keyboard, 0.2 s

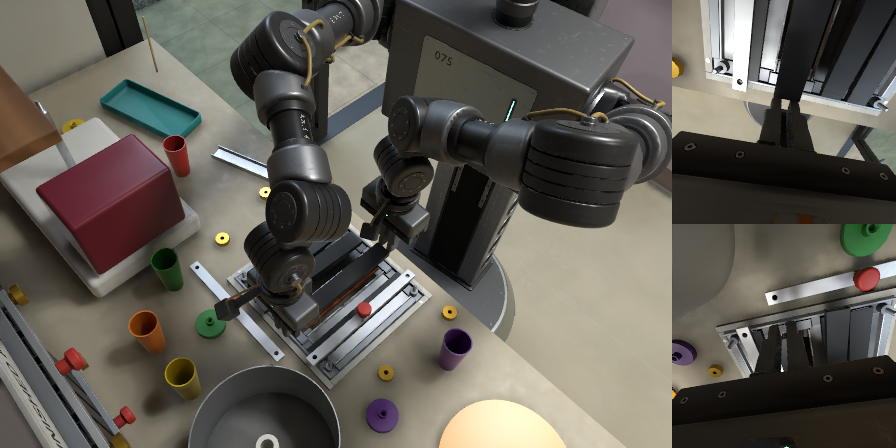R -57 818 378, -1 100 -1, -68 0 73, 8. L 118 819 541, 0 100 1, -69 0 72, 8. Base. Camera 886, 3 82 58, 100 -3 0

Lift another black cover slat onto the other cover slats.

R> a18 w15 L> a19 w14
